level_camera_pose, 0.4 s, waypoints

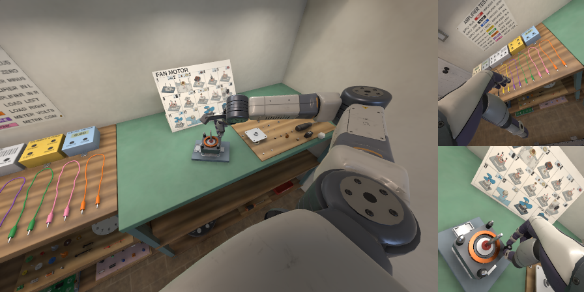R 2 442 492, -2 100 4, -35 -5 94, 1, tips 15 36 124, 16 58 125, 6 45 63, -10 43 56, -22 41 51. L -518 226 -49, 0 100 0, 59 0 -81, 96, tips 15 12 123, 21 -106 124, 4 -106 125, -13 -107 122, -28 -104 102. Base. Camera 530, 0 73 69, 100 0 0
R501610373498600504465495594001t500500500i500500500m500500500r500500500l500500500 L370557238500600500559500419096t500500500i500500500m500500500r500500500l500500500 B500500500

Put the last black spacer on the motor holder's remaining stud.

R501613373498600504465495594000t502510497i501491497m500499500r500499500l500500501 L371557238
